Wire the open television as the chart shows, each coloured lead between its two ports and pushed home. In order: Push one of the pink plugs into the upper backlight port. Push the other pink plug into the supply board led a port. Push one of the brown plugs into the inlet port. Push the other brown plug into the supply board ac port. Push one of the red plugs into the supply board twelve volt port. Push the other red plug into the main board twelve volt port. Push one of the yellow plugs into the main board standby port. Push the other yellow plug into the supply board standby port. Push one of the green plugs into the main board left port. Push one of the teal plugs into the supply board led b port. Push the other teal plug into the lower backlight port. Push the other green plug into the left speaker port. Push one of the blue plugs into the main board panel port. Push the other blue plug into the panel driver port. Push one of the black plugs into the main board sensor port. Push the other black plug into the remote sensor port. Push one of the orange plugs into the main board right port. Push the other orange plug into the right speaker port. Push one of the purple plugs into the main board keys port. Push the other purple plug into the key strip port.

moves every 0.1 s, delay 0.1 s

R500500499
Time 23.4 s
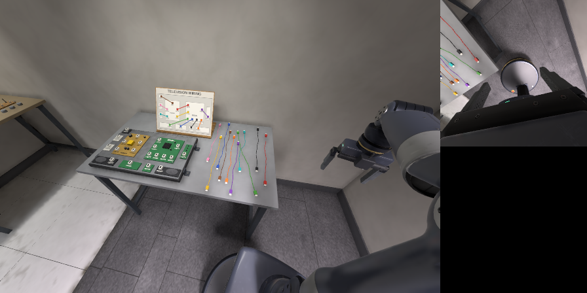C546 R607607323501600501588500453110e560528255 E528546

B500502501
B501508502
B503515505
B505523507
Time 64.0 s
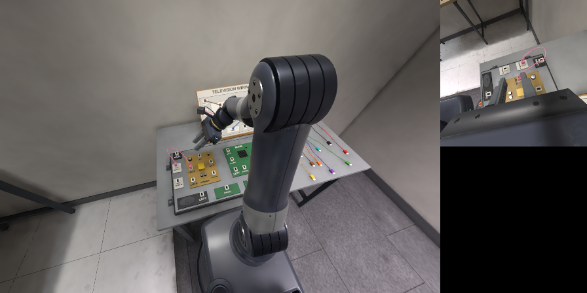C551 R474623353432571481473500596031e525529299 E485551

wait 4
R500500500
hold
hold
hold
B500497500
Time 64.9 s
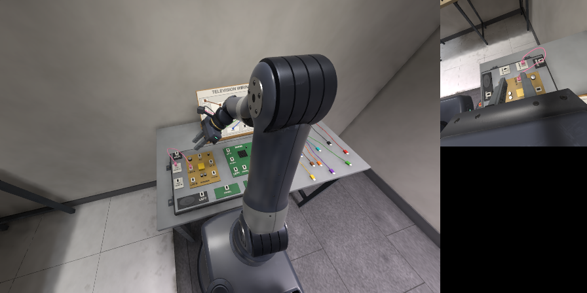C551 R474623353432571481473500596031e525529299 E485551

B500489500
B500476500
B500464500
B500454501
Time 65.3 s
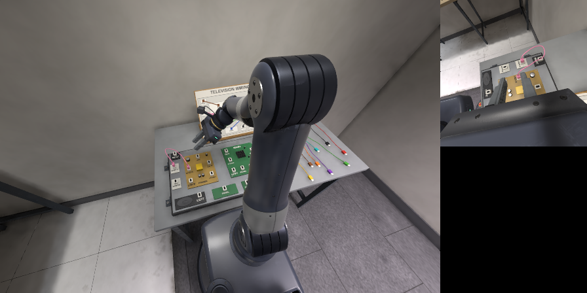C551 R474623353432571481473500596031e527529300 E485551

B500447501
B500441501
B500438500
B500438500
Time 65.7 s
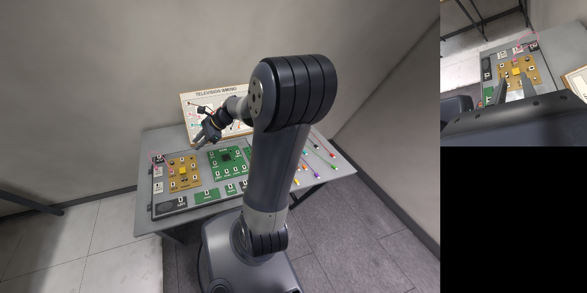C551 R474623353432571481473500596031e526529299 E485551

B500438501
B501443501
B501450500
B500459500
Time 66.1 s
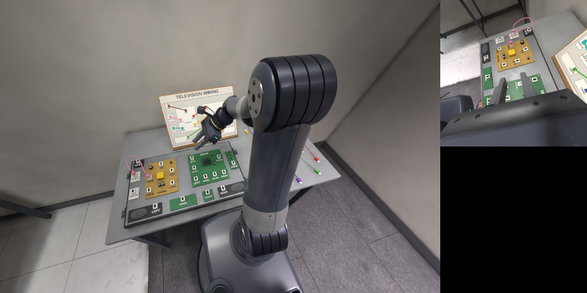C551 R473623353432570481473500596031e525529299 E485551

R499500499 B500469500
B500480500
hold
hold
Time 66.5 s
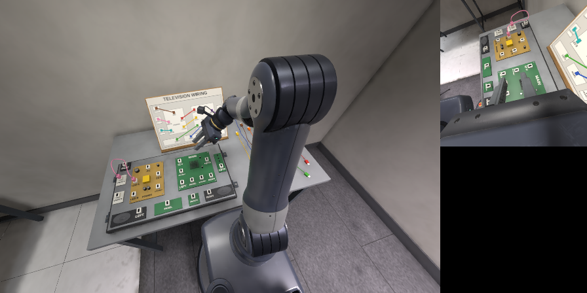C551 R473623353432570481473500596031e525529299 E485551

hold
hold
hold
hold
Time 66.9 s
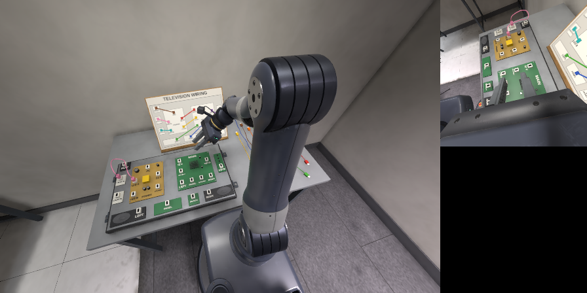C551 R474623353432571481473500596031e526529299 E485551

hold
R512496500
R526492501500501499500
R543493502501505495500
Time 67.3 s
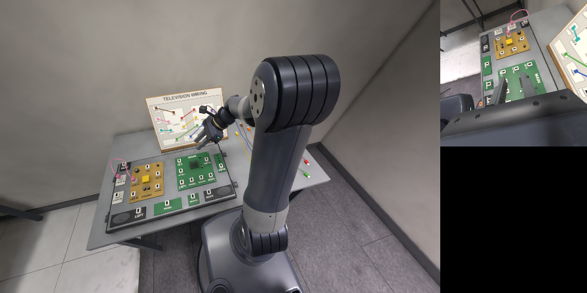C551 R477622353432571481474500596031e526529299 E485551

R553497503502510489500
R552499502503514483500
R545500501502517480500
R541500502501519479500
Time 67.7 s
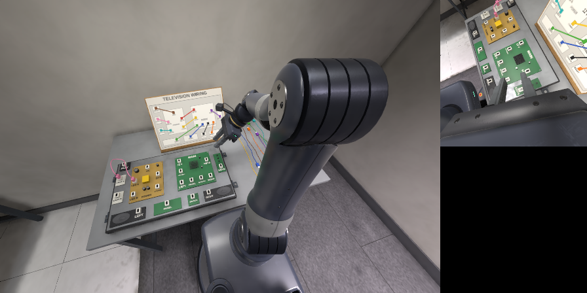C551 R498620355444583494491500600031e530526289 E485551

R540501502499519478500
R540501502498519478500
R541500503497519478500
R541500503495519478500
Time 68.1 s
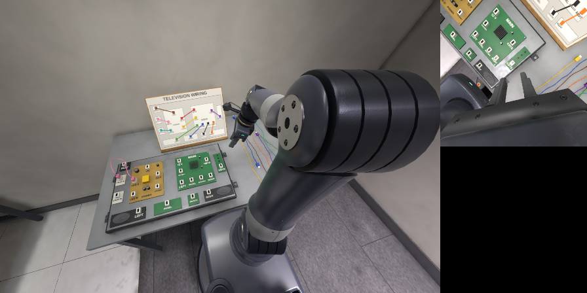C551 R516621355473596505520501598031e531525279 E485551

R540500503493519479500
R541501502491519480500
R541502502490519480500
R540505502489519481500
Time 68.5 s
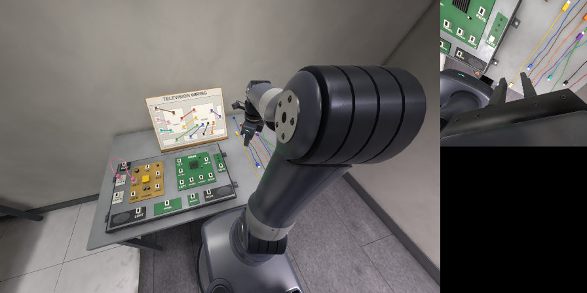C551 R534621356503600497547501588031e531525281 E485551

R539510502488519481500
R536516502487519483500
R532520502486519484500
R529526501484519485500
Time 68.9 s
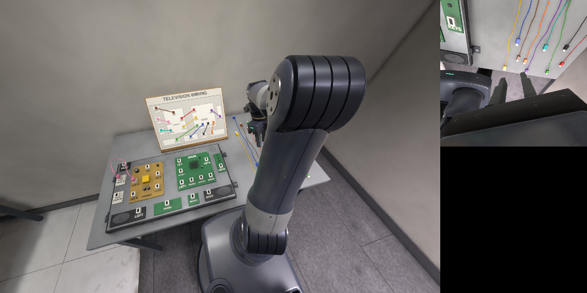C551 R550626357525593474571501570031e532528297 E485551

R523531501483518486500
R517535500482518488500
R513537499482518489500
R511540499482518491500
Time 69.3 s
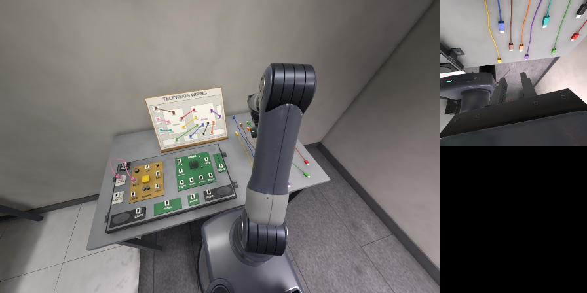C551 R560640357530576443588501547031e535540322 E485551

R510542498483517493500
R510544496487513495500
R509541495493507498500
R506529494497503499500
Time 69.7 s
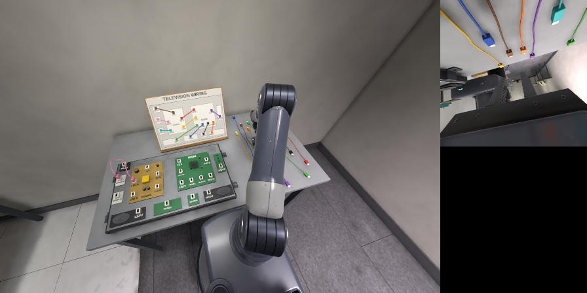C551 R564659356521558422597500526031e542562343 E485551

R503515495
R501506497
hold
hold
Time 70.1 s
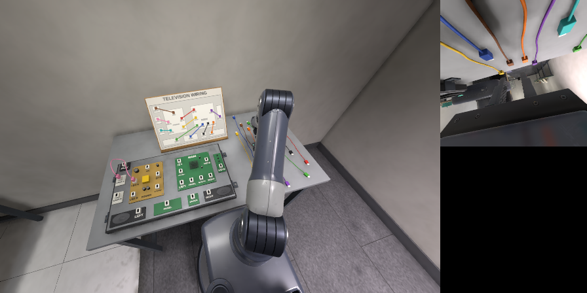C551 R565666355520557420597500524031e544569347 E485551

hold
hold
hold
R499499499
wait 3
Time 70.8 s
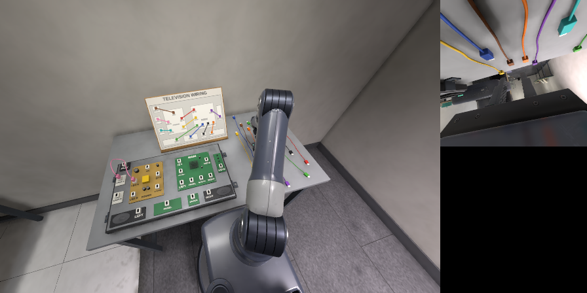C551 R565666355520557420597500525031e544568347 E485551

R498499499
R497499499
hold
R499500499
hold
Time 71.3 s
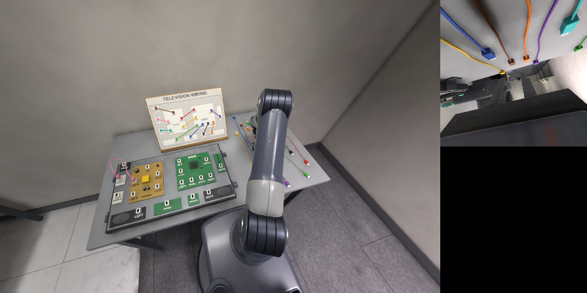C551 R564666355520557420597500525031e543568347 E485551

hold
R503509489
R506519479500499500500
R506522479500498500500
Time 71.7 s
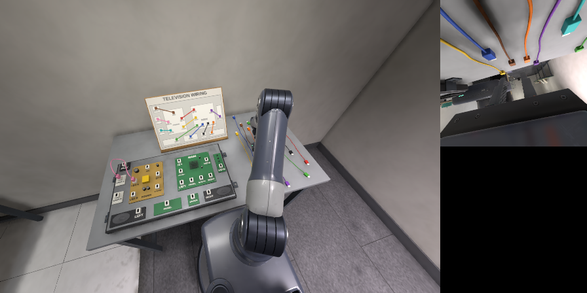C551 R564667353520557421597500525031e544568347 E485551

R504520486
R502516491
R501512494
R501506497
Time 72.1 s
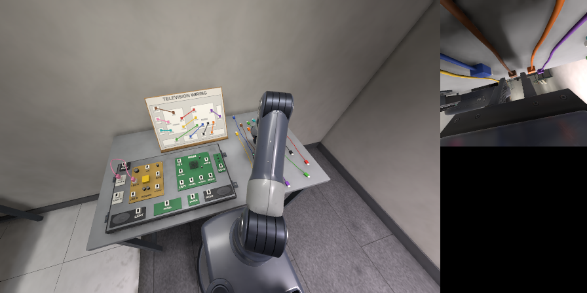C551 R566676347522557421596500526031e545572349 E485551

hold
R500500499501500500468
hold
hold
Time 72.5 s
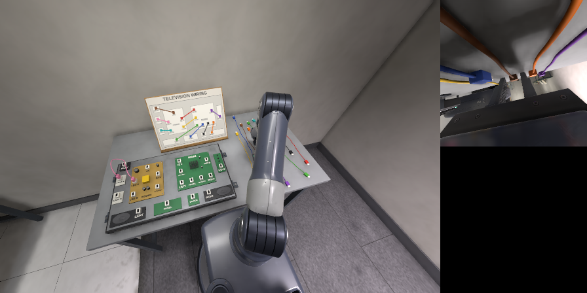C551 R566678346522557421596500526031e546572349 E485551

hold
hold
hold
hold
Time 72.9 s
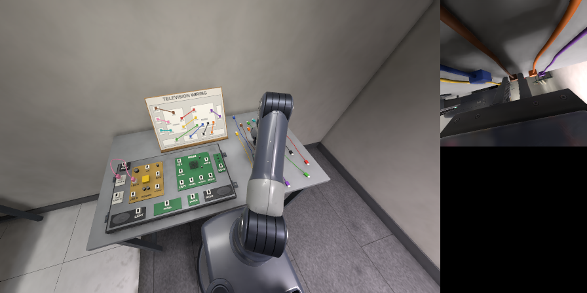C551 R566678346522557421596500526016e546572349 E485551

hold
hold
hold
R500488500
R499473500
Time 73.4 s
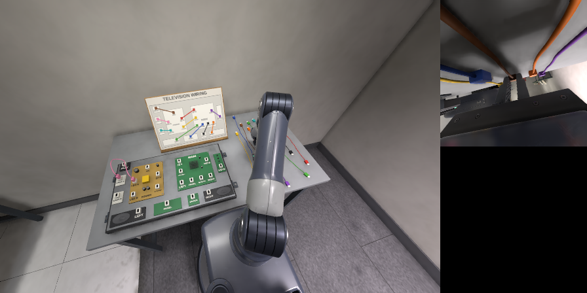C551 R566677346522557421596500526014e546572349 E485551

R494457499502498501500
R489447498504495502500
R481446493508492503500
R474454487510489504500
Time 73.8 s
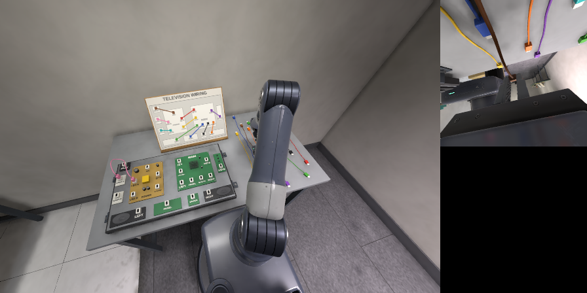C551 R563658346525562425595500531014e542558340 E485551

R466468477512486505500
R460483469513485507500
R455492468514485508500
R452498472514485509500
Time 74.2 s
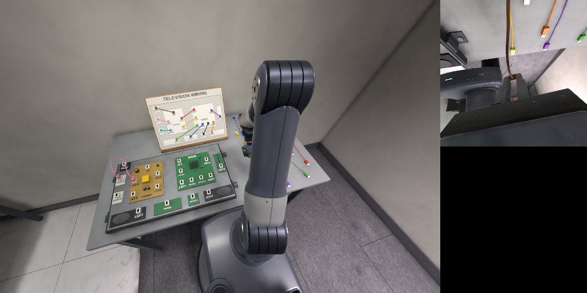C551 R547646335533577446586500552014e531537317 E485551

R447500480513484511500
R442500490512483512500
R440501500512483513500
R438501507512483514500
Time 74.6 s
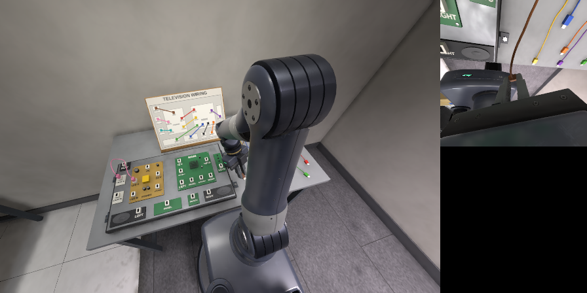C551 R523646328531590471570499572014e523528296 E485551

R437501513511483515500
R436500516510483516500
R436500516509482517500
R436500516508482518500
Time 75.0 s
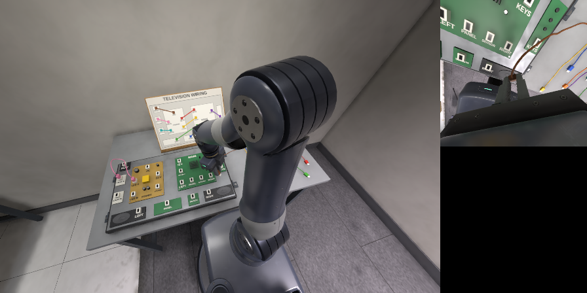C551 R495646333515599492548499588014e519527289 E485551

R436501516507482518500
R435500516506482519500
R436500516504482519500
R436500516503482519500
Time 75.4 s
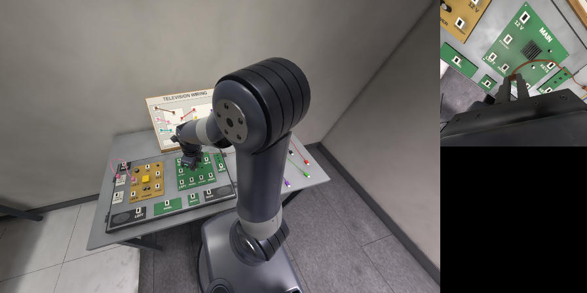C551 R467646340489599503522500597014e514528291 E485551

R436500516502482519500
R436500516501482519500
R437500516499483519500
R438500516498484518500
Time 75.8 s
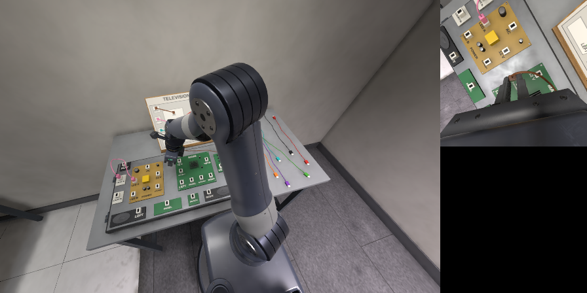C551 R439645346462593498495500600014e505533300 E485551

R437501516498486516500
R441504515498490512500
R455514511499494508500
R471523507499497505500
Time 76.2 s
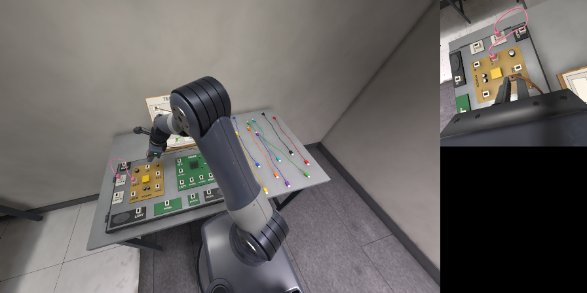C551 R414647352446583487476500597014e492543311 E485551

R487522504
R497515502
R501506501
R501502500
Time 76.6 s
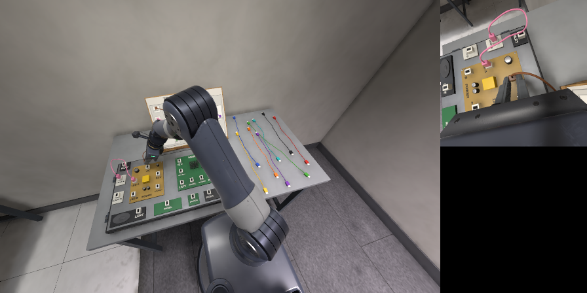C551 R408655353444582485475500597014e486551316 E485551

hold
hold
hold
hold
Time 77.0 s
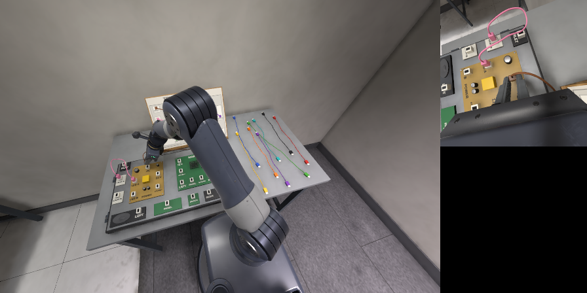C551 R408655353444582485475500597014e485551317 E485551

R502499500
hold
R502499500
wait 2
R499500498
R496503496
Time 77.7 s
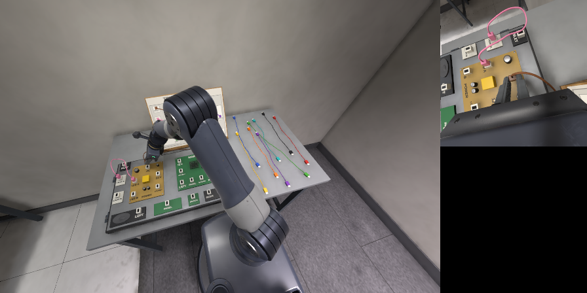C551 R408655353444582485475500597014e485551317 E485551

R497504496
R500504498
R501505499
R501506500
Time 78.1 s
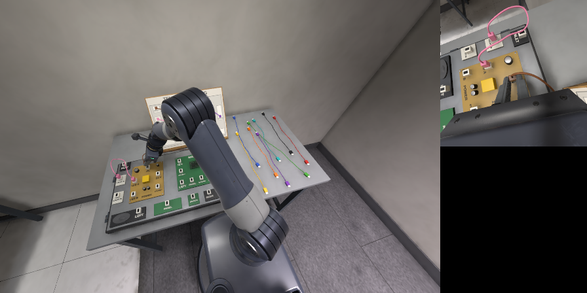C551 R407657352444582485475500597014e484552317 E485551

R501507500
R501508500
R502506499
hold
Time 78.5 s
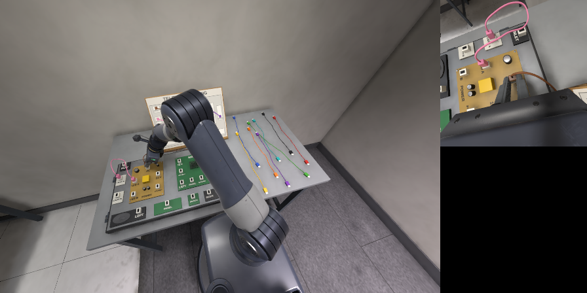C551 R407660352444581485475500597014e483554318 E485551

hold
R502500500
R502495500
R502494499
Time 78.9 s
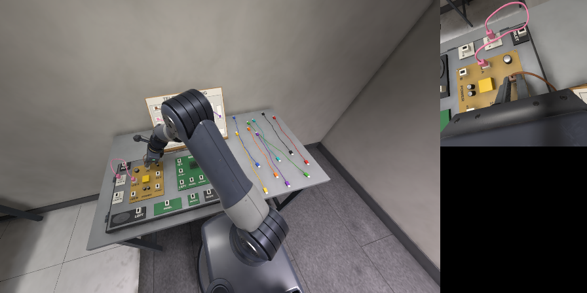C551 R407660352443581485475500597014e483554318 E485551

R503497499
R502501499
R502503499
R502506499
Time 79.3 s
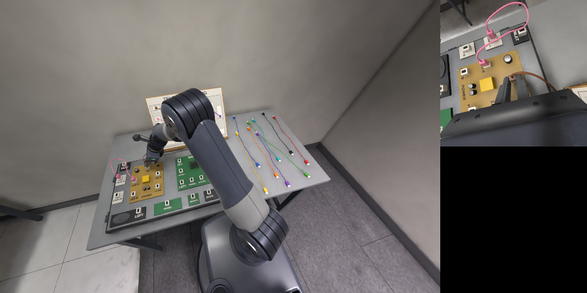C551 R407659352444582485475500597014e484553317 E485551

R502508500
R502507500
hold
hold
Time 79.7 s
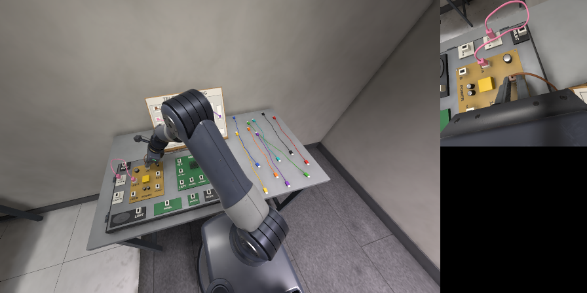C551 R407660352443581485475500597014e483554318 E485551

R501509499
R500511499
R499513499
R499514499
